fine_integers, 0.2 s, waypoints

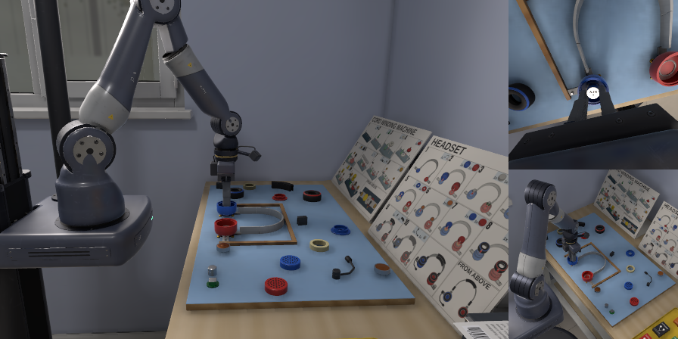R 375 169 58, 0 0 -100, 0 -100 0, 23. Base. Camera 396 -834 409, 6 97 -25, 100 -6 1
37462,16865,5832,31397,-8,-58,2279,0,0,0

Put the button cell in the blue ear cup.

37515,16938,5690,31407,-4,6,1210,22,57,5
